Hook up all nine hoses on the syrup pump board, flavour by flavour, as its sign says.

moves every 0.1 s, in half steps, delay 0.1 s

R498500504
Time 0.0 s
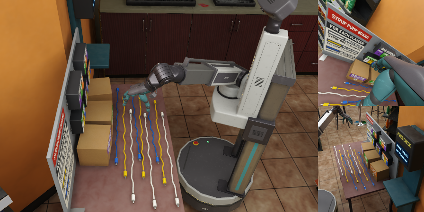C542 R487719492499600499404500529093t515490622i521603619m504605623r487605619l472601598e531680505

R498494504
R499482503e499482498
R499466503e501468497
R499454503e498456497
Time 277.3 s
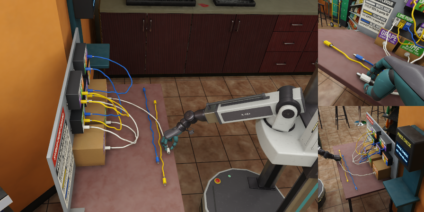C542 R534832529493595470402487485022t516530621i524567623m506567623r491531578l482532570e585777545

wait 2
Rt499501501i500496500m500497500
Rt499503501i500494500m500495500
R498506501500500500500i500494499m500495500
Rt499504500i500494499m500495500
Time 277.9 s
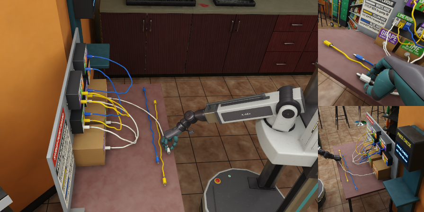C542 R534832529493595470402488485017t516532622i524563623m506563623r491531578l482532570e585777545

R497506499t499499500i500501500m500495500
Rm500495500
Rm500495500
Rt500506498i499497499m500497498r500500499
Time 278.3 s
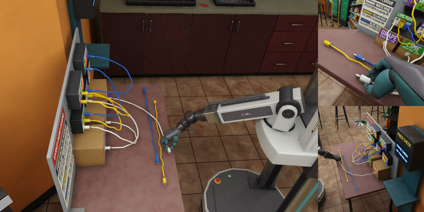C542 R534832529493595470402488485014t516532622i524563623m507559623r491531578l482532570e584777545

Rt500513496i499493499m499495497r500499496l501500497
Rt501519493i498490498m499492496l502499496
Rt501517494r500499496
Rm499491496r500499496l502499496
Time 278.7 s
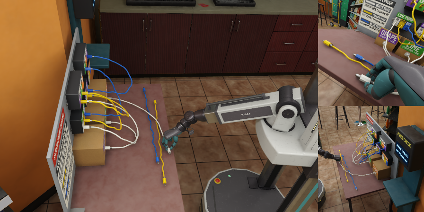C542 R534832529493595470402487485011t516534621i523561623m506559623r492530575l483532567e585777545

Rt501517494i499491498r500499496l501499496
Rm500491496r500499496
Rr500499496l501499496
R498496501r500499496
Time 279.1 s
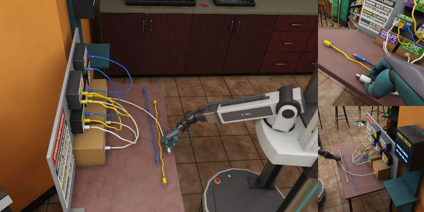C542 R534832529493595470402487485011t516534621i523561623m507559623r492529571l484530562e585777545

R498482504501500497500
R496454512501502494500t501515495i499492498r500499496l500500498
R492424521500506493500t501513496i499494499m499493498r500499496
R490408532500510488500r500500496l500501499
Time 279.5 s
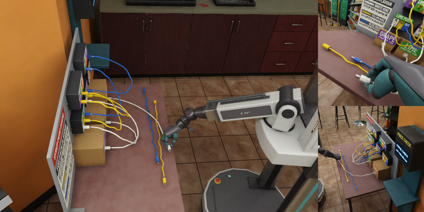C542 R533823531495595470401491487011t515533622i524560622m507558623r492528568l484530558e584768546

R487404543500512486500t501515495i499493498m499492497l500501499
R487406551501512483500t501517494i499492498m499491496r500500497
R485406556502514480500t502519493i499491498m499490496r500500497
R486412561502516480500m499490495
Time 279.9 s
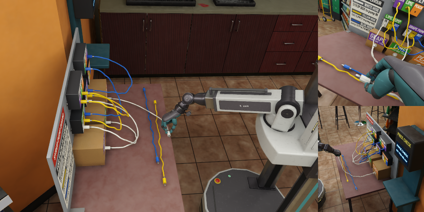C542 R531801542505596471400504496011t515534622i524560622m506558623r492528565l483531557e579748552

R487414567500516481500t502520492i498491497r500501498
R489420573499516479500i498491497m500489495
R490426575500518477500
R490428582499520475500
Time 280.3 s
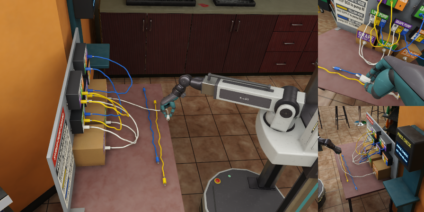C542 R530783557516594469402519509011t515534622i523560622m507558623r492529564l483531557e572731563

R492434585496520474500
R494442589496518474500
R495448595496520474500
R497454601496520474500
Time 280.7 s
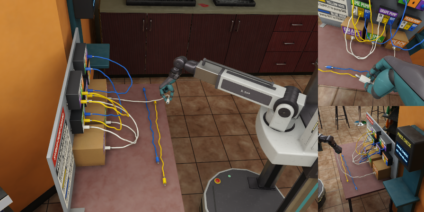C542 R529769576528589463410538523011t515534622i523560622m507558623r492529564l483531557e563717579

R501462603493520474500
R503474604491520475500
R506482605491520475500
R507490587493518478500
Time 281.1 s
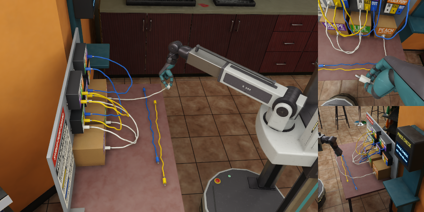C542 R530763596536581453422554533011t515534622i523560622m507558623r492529564l483531557e556711596

R504498559496512486500
R501500532497506492500
R500500512
Rt502517494i499492498m498491496
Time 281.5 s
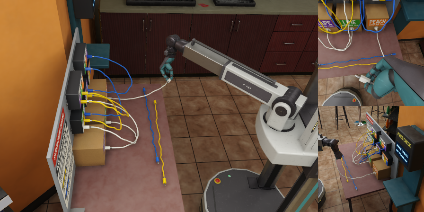C542 R532762608540575447431562536011t515534622i523560622m507558623r492529564l483531557e552710611

R499500498t501514495i499493498m498492496
hold
hold
hold
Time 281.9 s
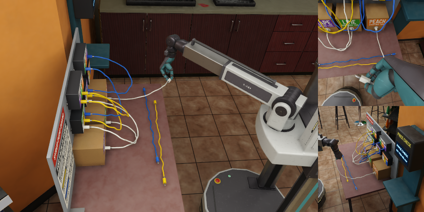C542 R532762608540575448430562536011t514534622i524560622m506559623r492529564l483531557e552710611

hold
R498500497
hold
hold
R498500501
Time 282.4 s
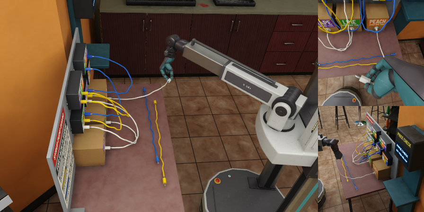C542 R532762607540575448430562536011t514534622i524560622m506559623r492529564l483531557e552710610

hold
B505497500
B513492500
B522486500
B530481500
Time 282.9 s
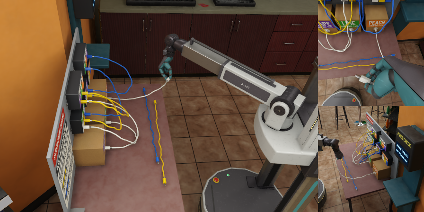C542 R527761611540576448430562537011t514534622i524560622m506559623r492529564l483531557e547710614

B537477501
B543473501
B549469500
B554466500
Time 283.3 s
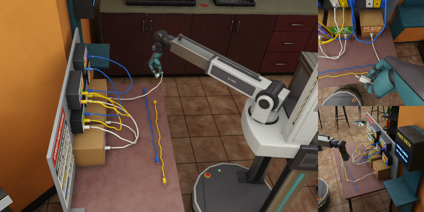C542 R508762623540576448430562536011t514534622i524560622m506559623r492529564l483531557e529710626

B556465501
B556465501
B556465500
B554467500
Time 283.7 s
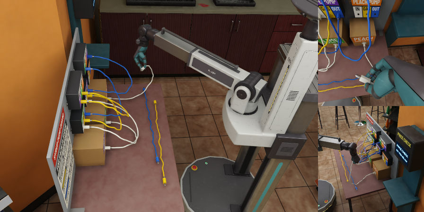C542 R487762638540575448430562536011t515534622i524560622m506559623r492529564l483531557e511710639

B551469501
B546471501
B540475500
B532480500
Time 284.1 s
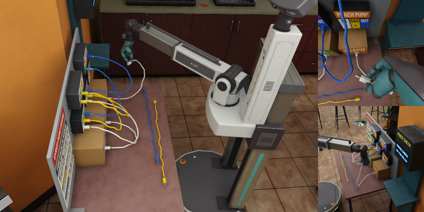C542 R465762652540575448430562536011t515534622i524560622m506559623r492529564l483531557e489710653

B524485500
B516490500
hold
hold
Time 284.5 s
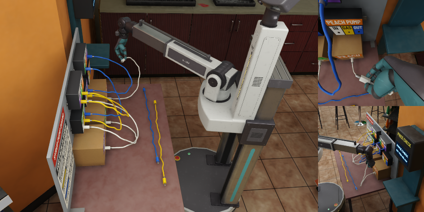C542 R456762658540575448430562536011t515534622i524560622m506559623r492529564l483531557e477710661

hold
hold
hold
hold
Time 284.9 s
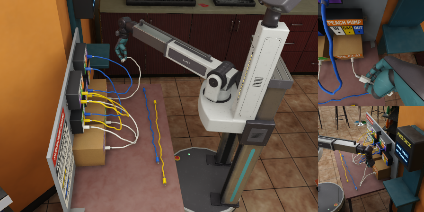C542 R457762657540575448430562536011t515534622i524560622m506559623r492529564l483531557e478710661

R496502500499504498500
R493504500498510497500
R486508500499518494500
R477512498496526490500
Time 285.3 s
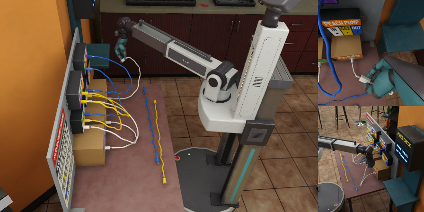C542 R455763657538574444435564541011t515534622i524560622m506559623r492529564l483531557e476711661

R473516498493530488500
R474518495493532488500
R471518492493532488500
R469520488491532489500t502515494
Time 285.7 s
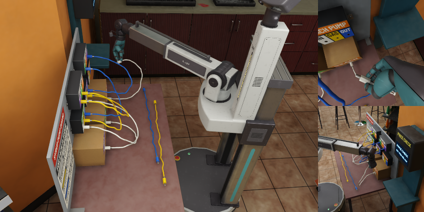C542 R450766656531568433450571549011t515534622i524560622m506559623r492529564l483531557e472714662

R467522485489532490500t502514495
R468522482490532492500t502516494i499492498m500491496
R465522477490532492500t502514495i499493498
R463524471490532492500t502516494i499492498
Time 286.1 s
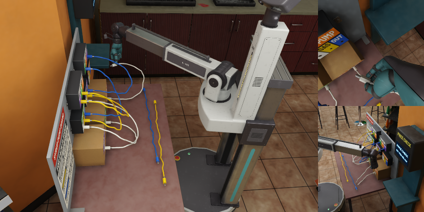C542 R441771651515559421470579553011t515534622i524560622m506558623r492529564l483531557e465721662

R462526465489532493500t502518494i498491498m499490496
R459528457488534491500t502520492i498490497m499489495
R457528442489532493500
R456526429490530495500
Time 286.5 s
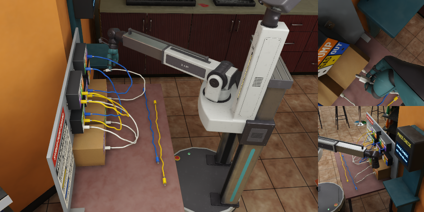C542 R433776643500552415487585552010t515534622i524560622m506558623r492529564l483531557e462726659

R460522421491526494500
R468516421494520494500
R480506437496512498500t502517494i498492498m499490496
R491500459t501514495i499493498m499492496
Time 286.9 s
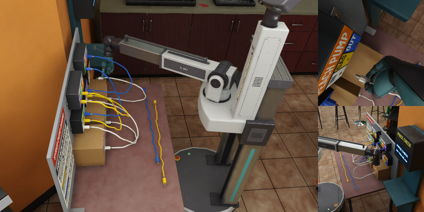C542 R425780626487547413499588548010t515534622i524560622m506558623r492529564l483531557e457731645

R498500482
R500500496500500500500
hold
Rm500492497
